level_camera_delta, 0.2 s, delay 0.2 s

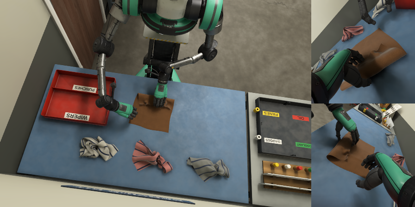R -81 1187 409, 5 99 16, 97 -1 -23, 49, tips 15 15 124, 21 79 125, 4 79 126, -13 79 122, -28 81 109. L 91 1242 501, -2 99 -13, 17 13 98, 64, tips 15 -7 124, 21 -86 125, 4 -86 126, -13 -86 122, -28 -89 109. Base. Camera 2083, 6 93 36, 100 -7 0

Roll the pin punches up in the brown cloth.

R500500500500500500501t500500500i500500500m500499500r500499500l500500500 L500501496504500500506t500502500i500496500m500497500r500496500l500498499
